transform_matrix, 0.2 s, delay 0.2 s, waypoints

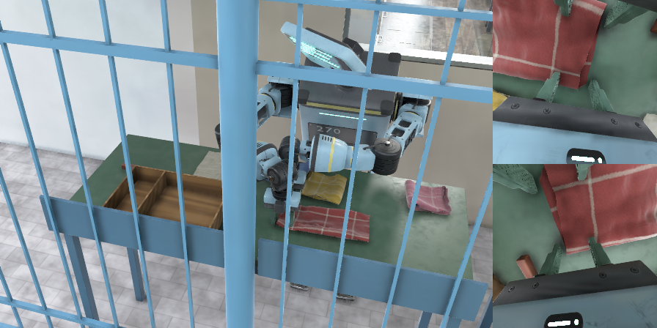R 578 -127 19, -5 3 -100, 0 100 4, 50. L 475 -130 19, 13 5 -99, 0 -100 -5, 56. Base. Camera 1865 113 1170, -79 -22 -58, -27 96 0
right matrix: -0.999 -0.004 -0.053 0.578 -0.006 0.999 0.035 -0.127 0.053 0.035 -0.998 0.019; gripper: 0.050
left matrix: 0.992 -0.004 0.125 0.475 -0.010 -0.999 0.047 -0.130 0.125 -0.047 -0.991 0.019; gripper: 0.056
base: 0.000 0.000 0.000

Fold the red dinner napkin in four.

right matrix: -0.999 0.003 -0.054 0.577 0.001 0.999 0.036 -0.126 0.054 0.036 -0.998 0.016
left matrix: 0.993 -0.007 0.117 0.476 -0.012 -0.999 0.045 -0.130 0.116 -0.046 -0.992 0.016
